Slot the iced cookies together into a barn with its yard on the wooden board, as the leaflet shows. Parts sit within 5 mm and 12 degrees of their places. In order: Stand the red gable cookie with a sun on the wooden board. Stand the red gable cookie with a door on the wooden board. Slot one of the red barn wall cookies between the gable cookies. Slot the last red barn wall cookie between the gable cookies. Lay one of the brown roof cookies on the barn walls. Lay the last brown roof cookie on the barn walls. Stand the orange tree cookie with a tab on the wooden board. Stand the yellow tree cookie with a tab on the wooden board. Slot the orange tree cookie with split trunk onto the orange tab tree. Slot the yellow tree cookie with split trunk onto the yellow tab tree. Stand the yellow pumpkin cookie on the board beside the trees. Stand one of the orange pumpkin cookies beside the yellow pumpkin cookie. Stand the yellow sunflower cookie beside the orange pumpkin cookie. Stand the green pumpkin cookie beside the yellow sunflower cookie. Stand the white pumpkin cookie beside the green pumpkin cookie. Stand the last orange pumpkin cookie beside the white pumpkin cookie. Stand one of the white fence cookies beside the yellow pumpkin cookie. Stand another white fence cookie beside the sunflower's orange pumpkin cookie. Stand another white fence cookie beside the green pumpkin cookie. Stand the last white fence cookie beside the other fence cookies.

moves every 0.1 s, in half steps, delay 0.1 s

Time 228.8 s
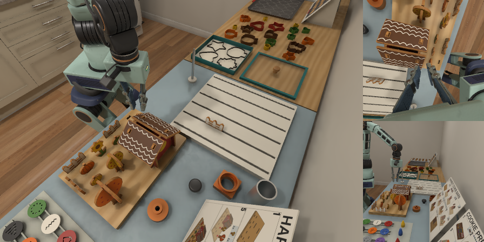C553 R467610353495600507401495509022e422499411

R584518500506464499500
R585518502506462499500
R585520502506462499500
R584520503506462499500
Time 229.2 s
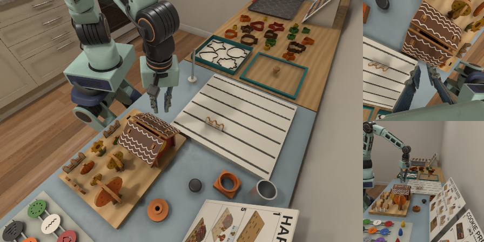C553 R486614353493599510402495481022e427504396

R584518503504462500500
R586518504504462500500
R584518503504464500500
R578518502504466500500e551548457
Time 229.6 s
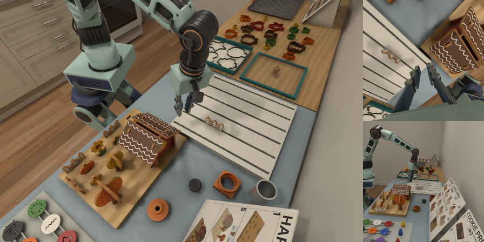C553 R504618354489599512411496454022e438513384

R574518502505466497500
R572520503505468497500
R569520502504470500500
R565520503503472501500
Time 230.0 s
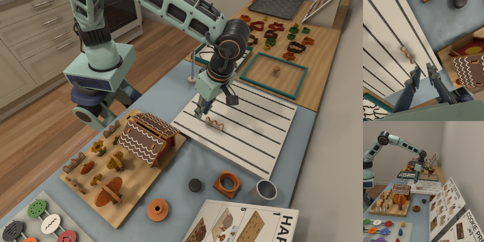C553 R518621354487598513424498435022e450524376

R558522502502474499500
R550524505503476498500
R537526503502482499500
R524524502502488499500
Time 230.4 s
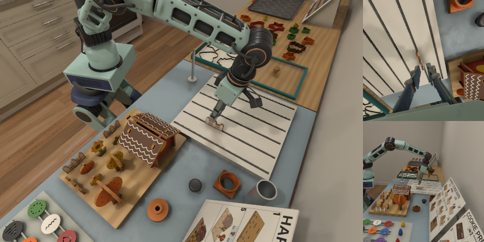C553 R532627355483598513440500420022e462535373

R511516503
R503504501499498498500
hold
hold
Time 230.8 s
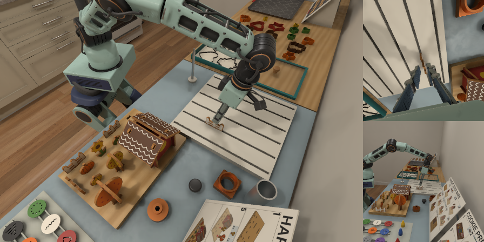C553 R534630355483598512443501418022e465538373

hold
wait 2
R498510501501500502500
R497522502
R495538503
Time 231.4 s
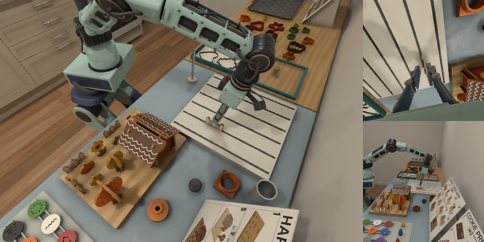C553 R534631355483598513443501418022e465538373

R491548505e499514487
R493542504
R495526503
R498514504
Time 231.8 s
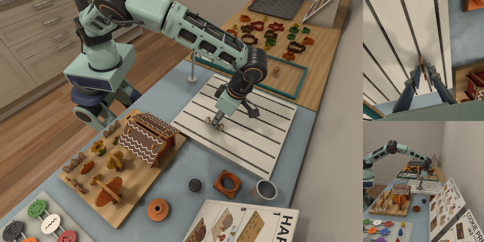C553 R533640356483598513443501418022e465541371

hold
hold
R500500500500500500485
hold
hold
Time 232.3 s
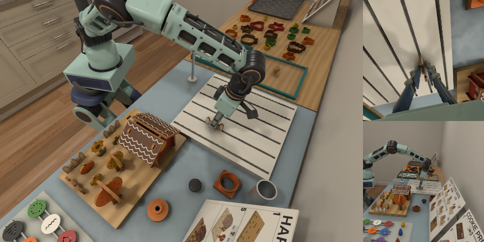C553 R532641357483598513443501418022e465541371

hold
hold
hold
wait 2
R500484500
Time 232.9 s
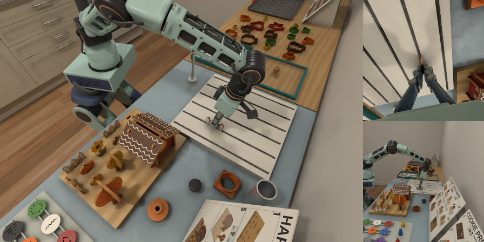C553 R532641357483598513443501418006e465541371

R500468500
R496454500500502500500
R488448500500506500500
R467452504500518500500
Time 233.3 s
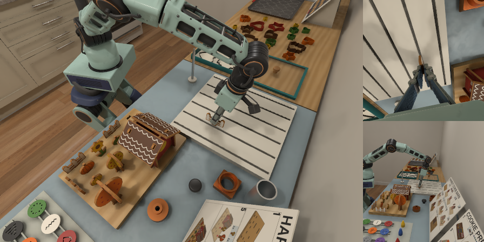C553 R532633357483598513442501418006e464538372

R444460508500528500500
R431468509501534502500e435446509
R429474510501538502500
R429478510501538502500
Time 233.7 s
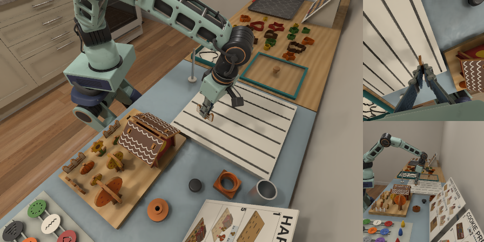C553 R520625358486598516426500433006e454527374

R429480510501536502500
R428480509501538502500
R428482509501538502500
R431482509501536502500
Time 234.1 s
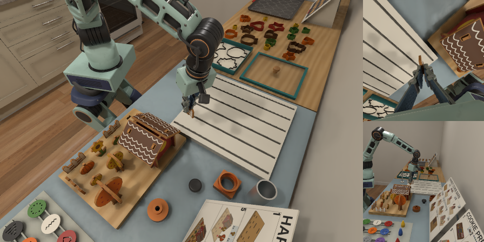C553 R506621360490598519412500453006e440516380

R431482509500536500500e448462541
R429482510500536500500
R429482510501536502500
R429482510501536502500
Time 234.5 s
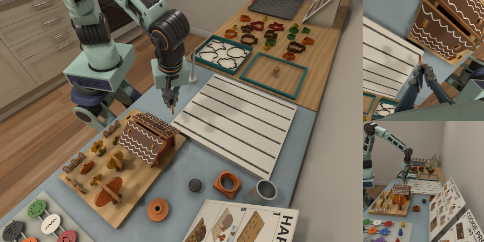C553 R489617362497598521402500483006e429507390

R431484509501536502500
R431484509501536502500
R434486510501534502500
R435490509501534502500
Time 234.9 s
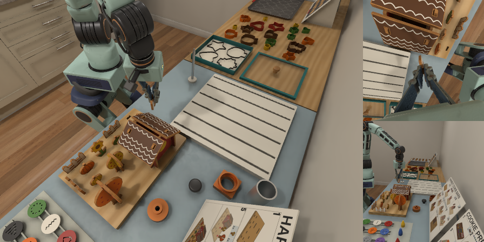C553 R474613364502598521400500510006e422501404

R435494509501532502500
R440500509500530500500
R441506508498530501500
R446514507499528503500
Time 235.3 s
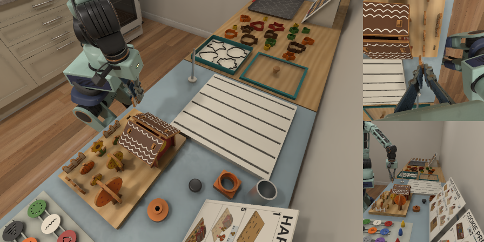C553 R461613366508598520406501534006e419498417

R450522507501526502500
R456536505501522502500
R463546504500520500500
R472550503500516500500
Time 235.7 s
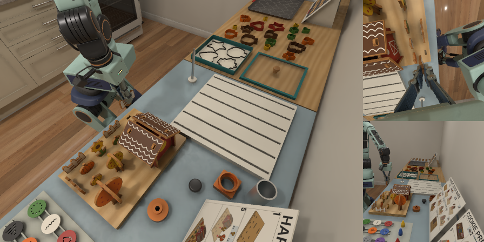C553 R450619368510598518414500550006e418497421

R479550504501510502500
R487548501499506503500
R495542499
R497534499
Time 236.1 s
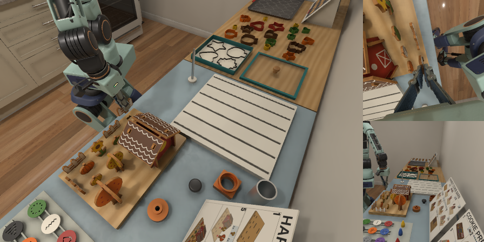C553 R446628368511598518418499557006e417498415

R498528501
R498520501
R500514500
hold
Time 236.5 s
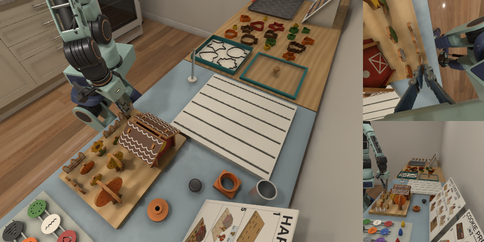C553 R446635368511598517418499557006e417499409

hold
hold
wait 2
R500502500
R503506501
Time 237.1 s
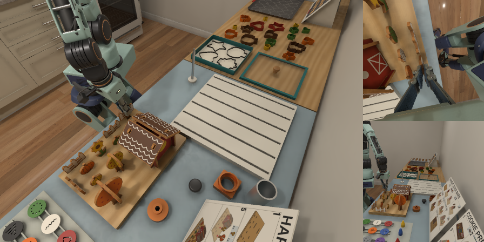C553 R446636368511598517418499557006e417499408

R504508502e491502489
R503510501e491504489
R500510500e495504489
R500512500e500504488
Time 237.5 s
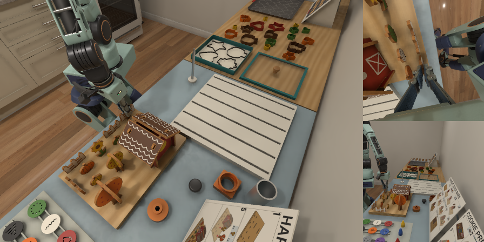C553 R446637368511598517418499557006e416500407

R500512500
R500510500
R500506500
hold
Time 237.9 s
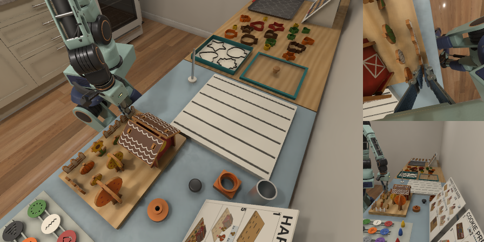C553 R447640368511598517418499557006e416501404

R500502500500502500505
R500500500
hold
hold
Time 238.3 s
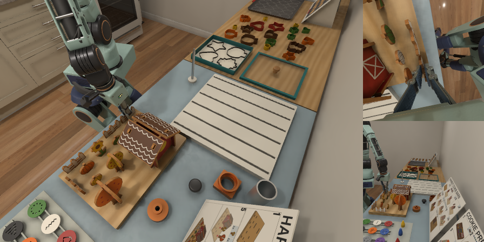C553 R447640368511598517418499557012e416501404

hold
hold
R498484497500500500510
R497464495
R496436493
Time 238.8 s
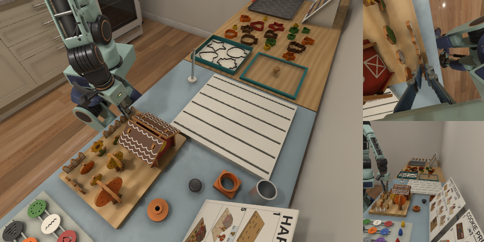C553 R446638368511598517418499557016e416500405

R494414494
R493400500
R490392506
R484396512
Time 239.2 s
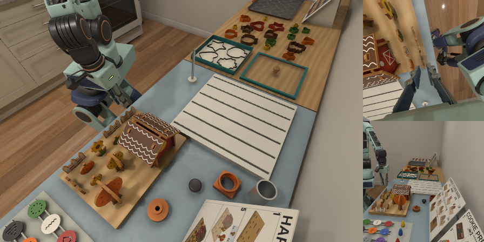C553 R445619367511598516418500557022e418497421

R477402516
R481428514
R487452510e514502531
R493478504e514502512
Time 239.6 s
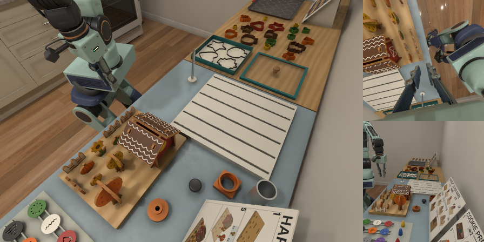C553 R441600370511598516418500557022e420497438

hold
hold
hold
hold
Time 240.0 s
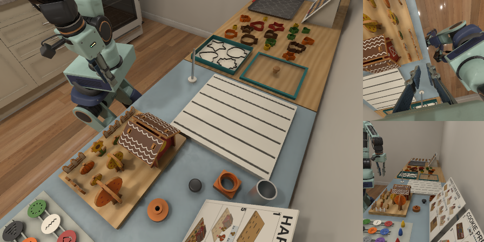C553 R440599370511598517418499557022e422498440

hold
hold
hold
hold
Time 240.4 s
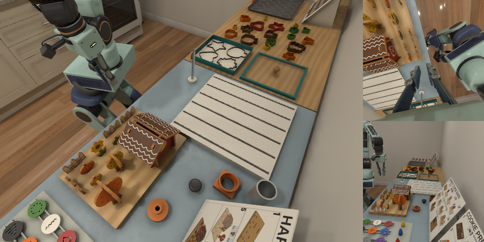C553 R440599370511598517418499557022e422498440

hold
hold
hold
hold
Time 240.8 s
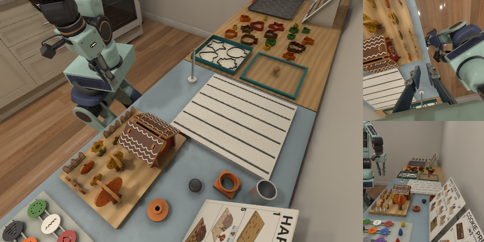C553 R440599370511598517418499557022e422498440

done
